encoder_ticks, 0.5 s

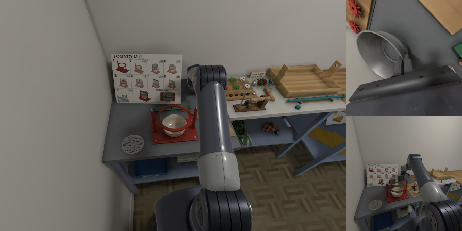R joints 11 74 42 -17 40 -54, 761 -178 68, 37 -26 -89, -72 53 -45, 4. Torso joints 577. Base. Head -12 51. Camera 17 137 777, 61 -13 -78, -21 -98 0
2172,2887,2531,1856,2508,1433,4,577,0,0,2048,1909,2628

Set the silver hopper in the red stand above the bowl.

2172,2865,2536,1862,2525,1425,0,577,0,0,2048,1911,2628
